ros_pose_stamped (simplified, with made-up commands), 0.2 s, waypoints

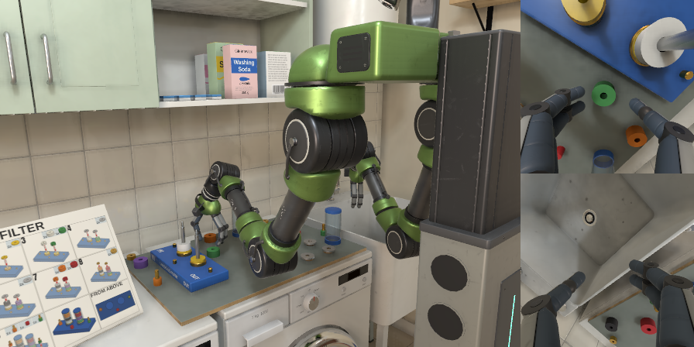R 535 -423 126, 18 -15 -97, -73 64 -24, 62, tips 0 -40 146, 12 39 147, -12 39 147. L 661 156 74, 0 0 -100, 90 44 0, 62, tips 0 40 145, 12 -39 146, -12 -39 147. Base. Camera -416 737 546, 79 -58 -21, -60 -80 -3
right_pose: {position: {x: 0.5354, y: -0.4227, z: 0.1264}, orientation: {x: -0.412, y: 0.903, z: -0.109, w: 0.051}}
right_gripper: {position: 0.0621}
right_thumb: {thumb_x: 0.0000, thumb_y: -0.0403, thumb_z: 0.1457}
right_index: {index_x: 0.0115, index_y: 0.0388, index_z: 0.1469}
right_middle: {middle_x: -0.0115, middle_y: 0.0388, middle_z: 0.1469}
left_pose: {position: {x: 0.6613, y: 0.1559, z: 0.0740}, orientation: {x: -0.531, y: -0.848, z: 0.000, w: 0.001}}
left_gripper: {position: 0.0623}
left_thumb: {thumb_x: 0.0000, thumb_y: 0.0402, thumb_z: 0.1451}
left_index: {index_x: 0.0115, index_y: -0.0394, index_z: 0.1465}
left_middle: {middle_x: -0.0115, middle_y: -0.0390, middle_z: 0.1466}
base: {forward: 0.0000, left: 0.0000, turn_left: 0.000}

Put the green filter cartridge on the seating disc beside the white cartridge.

right_pose: {position: {x: 0.5354, y: -0.4221, z: 0.1267}, orientation: {x: -0.412, y: 0.903, z: -0.108, w: 0.051}}
right_gripper: {position: 0.0627}
right_thumb: {thumb_x: 0.0000, thumb_y: -0.0409, thumb_z: 0.1457}
right_index: {index_x: 0.0115, index_y: 0.0392, index_z: 0.1469}
right_middle: {middle_x: -0.0115, middle_y: 0.0392, middle_z: 0.1469}
left_pose: {position: {x: 0.6593, y: 0.1449, z: 0.0540}, orientation: {x: -0.531, y: -0.847, z: 0.001, w: 0.000}}
left_gripper: {position: 0.0572}
left_thumb: {thumb_x: 0.0000, thumb_y: 0.0352, thumb_z: 0.1451}
left_index: {index_x: 0.0115, index_y: -0.0344, index_z: 0.1465}
left_middle: {middle_x: -0.0115, middle_y: -0.0340, middle_z: 0.1466}
base: {forward: -0.0002, left: 0.0001, turn_left: 0.000}
